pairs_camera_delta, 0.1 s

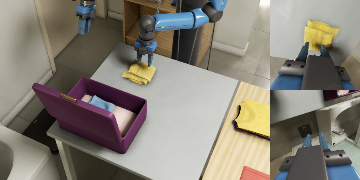R -243 -281 1630, -18 87 47, -46 34 -82, 30. L 47 -137 1669, -3 70 72, -91 -31 26, 43. Base. Camera 1225, 0 -67 -74

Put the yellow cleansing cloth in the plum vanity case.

R: position x=+0 y=+0 z=+0 | L: position x=+20 y=+16 z=+5 rotation rx=+2.1 ry=-5.3 rz=+3.4 | base forward=+0 left=+0 turn_left=+0.0
